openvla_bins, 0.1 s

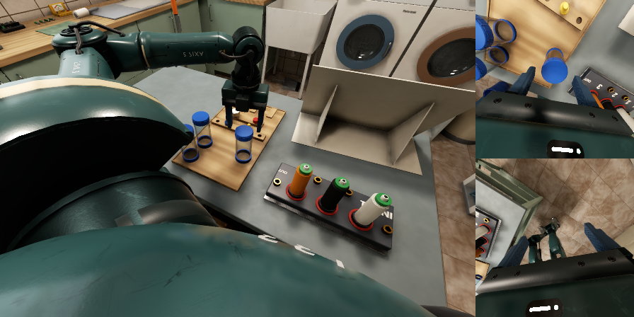R 444 254 80, 2 65 76, 31 72 -63, 110. L 19 -95 572, 0 65 76, 98 16 -14, 73. Base. Head 50 49. Camera 521, 0 -65 -76

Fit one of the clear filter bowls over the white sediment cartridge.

128 128 128 128 128 128 255 128 131 132 128 128 128 170 128 128 128 128 128
